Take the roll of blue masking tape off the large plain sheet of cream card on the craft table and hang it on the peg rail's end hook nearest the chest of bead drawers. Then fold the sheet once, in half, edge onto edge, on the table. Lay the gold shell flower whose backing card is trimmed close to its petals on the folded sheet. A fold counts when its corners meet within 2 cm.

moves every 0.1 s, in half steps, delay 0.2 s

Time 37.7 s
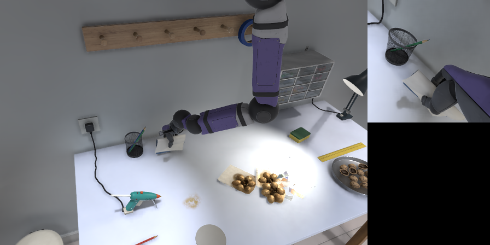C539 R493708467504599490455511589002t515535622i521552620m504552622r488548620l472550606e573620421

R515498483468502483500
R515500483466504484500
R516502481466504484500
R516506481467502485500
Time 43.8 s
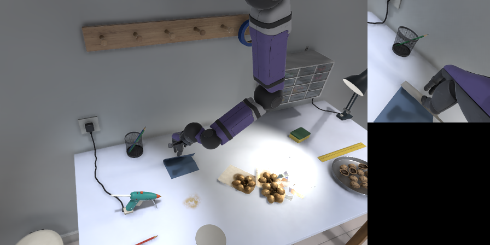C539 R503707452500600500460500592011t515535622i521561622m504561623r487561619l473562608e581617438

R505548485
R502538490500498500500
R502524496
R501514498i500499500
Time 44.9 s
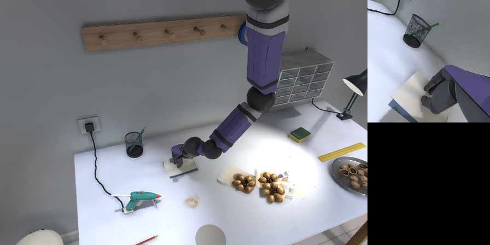C539 R503721448500600500456500590011t515535622i521560622m504560622r487561619l472562608e574619437

R504506491i500501500
R505506489t499500499
R507506490
R507506490m499500500
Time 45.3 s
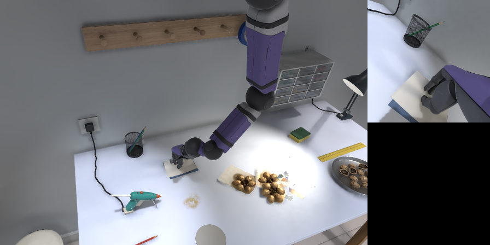C539 R504721447500600500456500590011t516535622i521560622m505561623r487561619l472562608e574619437

R509506491t499500500
R510504489
hold
R504506495
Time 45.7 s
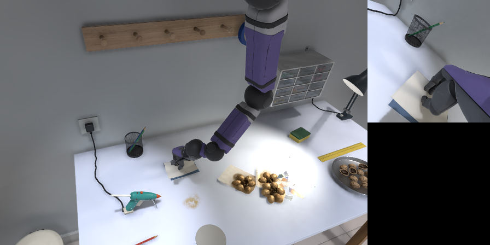C539 R505721445500600500456500590011t515534621i521561622m504560623r487561619l472562608e573619440

Rt499500501
hold
Ri500499500
R502498501500500500500
R502494501m501500500
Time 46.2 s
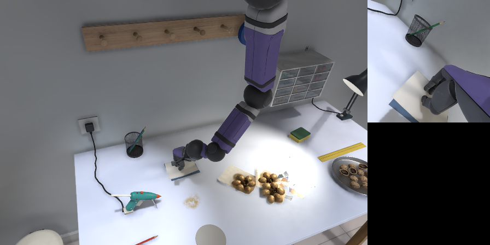C539 R505721445500600500456500590011t515535622i521561622m504561623r487561619l472562608e572619440

R501484503498500499500
R500468509496500498500t500500499
R503458517493502497500
R508456526487502494500t501500500
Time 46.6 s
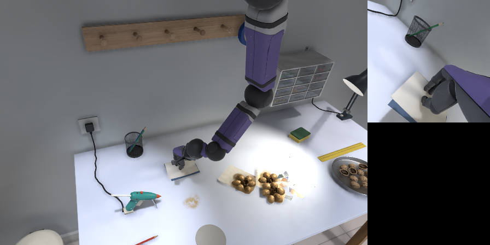C539 R505719445500600500456500590011t514534622i521560622m504561623r487561619l472562608e574618441

R513462528486502493500
R521476530486504493500
R524488529487504494500
R525494527487502494500
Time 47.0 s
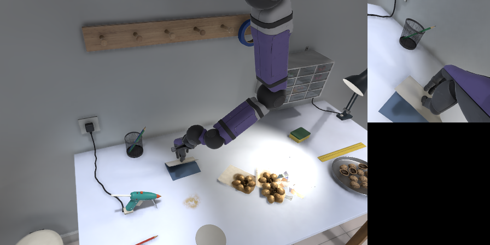C539 R507710449504600492458509590011t515534622i521560622m505561623r487561619l472562608e585616436

R519496520490502498500
R514498513494502499500
R509500509
hold
